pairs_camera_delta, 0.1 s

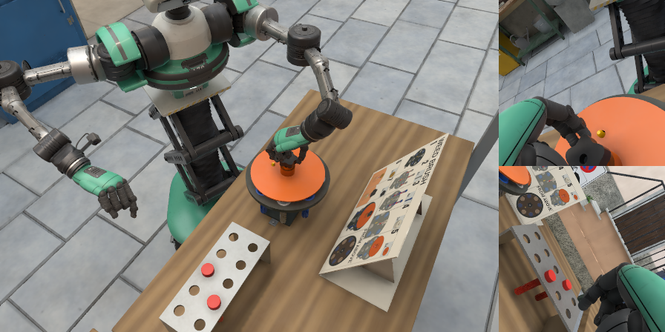R -302 113 870, 25 90 36, 91 -8 -42, 27, tips 15 18 124, 15 76 125, 7 44 74, -10 40 66, -21 39 60. L 107 -22 997, 6 65 76, 95 19 -24, 43, tips 16 -18 124, 24 -76 125, 7 -76 125, -10 -43 56, -22 -42 51. Base. Camera 966, -5 -65 -76

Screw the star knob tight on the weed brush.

R: position x=+0 y=+0 z=+0 grip=+1 thumb thumb_x=+0 thumb_y=+0 thumb_z=+0 index index_x=+0 index_y=+1 index_z=+0 middle middle_x=+0 middle_y=+0 middle_z=-1 ring ring_x=+0 ring_y=+0 ring_z=+0 little little_x=+0 little_y=+0 little_z=+0 | L: position x=+0 y=+0 z=+0 rotation rx=-0.2 ry=-2.9 rz=-3.4 grip=+1 thumb thumb_x=+0 thumb_y=+1 thumb_z=+0 index index_x=+0 index_y=-1 index_z=+0 middle middle_x=+0 middle_y=-1 middle_z=+0 ring ring_x=+0 ring_y=+0 ring_z=+0 little little_x=+1 little_y=+1 little_z=+0 | base forward=+0 left=+0 turn_left=+0.0
